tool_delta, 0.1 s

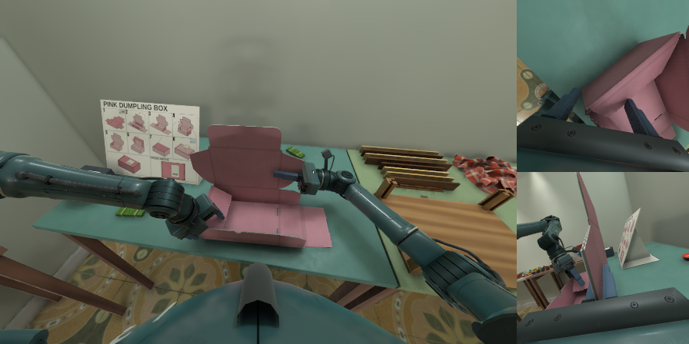R 60 366 401, -99 -11 10, 9 8 99, 2. L -149 462 273, 16 95 28, 78 -29 55, 82. Base. Head 0 42. Camera 510, 0 67 74, 100 0 0

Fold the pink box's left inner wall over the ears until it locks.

R497500498500500500498 L509500505502505518480 B500500500 E499500
